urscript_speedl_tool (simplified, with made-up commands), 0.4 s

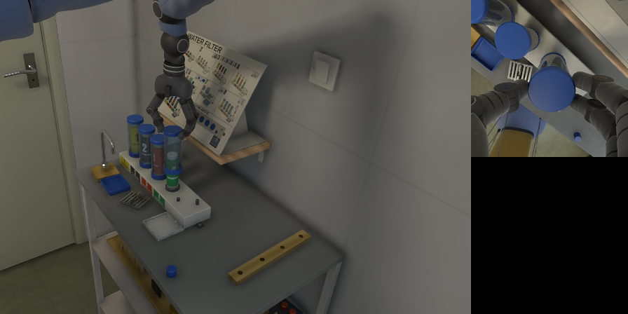R -145 552 1077, -3 100 2, 97 3 -24, 49, tips 0 -35 176, 15 36 178, -15 36 178. Base. Camera 814, 4 51 86, 100 -8 0

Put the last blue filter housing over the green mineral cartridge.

speedl(in_tool([-0.001, 0.003, 0.103, 0.00, 0.00, 0.00]), a=5)
rq_move(198)
set_thumb([0.000, 0.000, 0.000])
set_index([0.000, 0.000, 0.000])
set_middle([0.000, 0.000, 0.000])
set_base([0.000, 0.000, 0.000])
